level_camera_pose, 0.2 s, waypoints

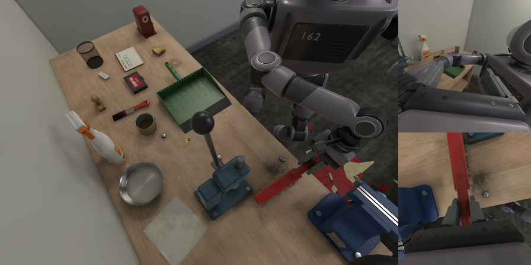R 302 607 196, -31 93 -18, -52 -1 85, 26. L 434 333 366, -88 7 46, 46 -2 89, 94. Camera 692, -5 88 47, 100 6 0
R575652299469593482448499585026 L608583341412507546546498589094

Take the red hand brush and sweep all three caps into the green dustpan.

R577651309467593487461499592000
